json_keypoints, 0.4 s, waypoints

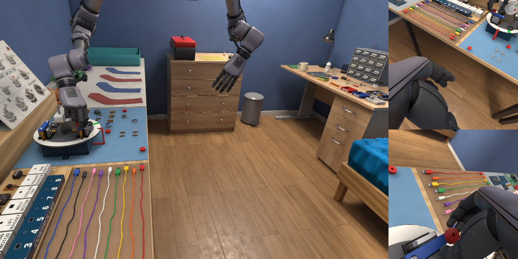R 321 -383 141, 3 -10 -99, 84 55 -3, 29, tips 15 24 124, 22 68 125, 5 69 125, -11 40 66, -27 38 60. L 179 211 268, -53 -26 -81, -77 55 32, 96, tips 15 12 123, 26 -105 124, 5 -106 125, -16 -106 122, -40 -102 103. Base. Camera 1215 -127 568, -87 19 -46, 19 98 5
{"right": {"points": [317.3, -371.3, 260.7, 300.3, -396.7, 142.1, 341.5, -369.7, 140.6], "thumb": [15.1, 24.4, 124.2], "index": [22.4, 68.4, 125.0], "middle": [5.0, 69.0, 125.4], "ring": [-11.3, 40.3, 66.0], "little": [-27.1, 37.9, 59.8]}, "left": {"points": [242.8, 242.4, 365.3, 134.8, 242.8, 287.2, 224.0, 178.8, 249.7], "thumb": [15.0, 12.0, 123.1], "index": [25.9, -105.4, 124.4], "middle": [5.0, -106.2, 125.3], "ring": [-16.1, -106.3, 121.7], "little": [-39.7, -102.0, 103.2]}, "base": [0.0, 0.0, 0.000]}

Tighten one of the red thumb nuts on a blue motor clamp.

{"right": {"points": [321.5, -376.6, 263.6, 318.8, -404.2, 145.1, 324.3, -364.8, 142.5], "thumb": [15.2, 29.4, 124.2], "index": [22.4, 64.4, 125.0], "middle": [5.0, 64.0, 125.4], "ring": [-11.6, 40.8, 65.6], "little": [-27.4, 38.0, 59.2]}, "left": {"points": [243.2, 242.3, 365.4, 135.3, 242.7, 287.3, 224.5, 178.7, 249.8]}, "base": [0.0, -0.1, 0.000]}
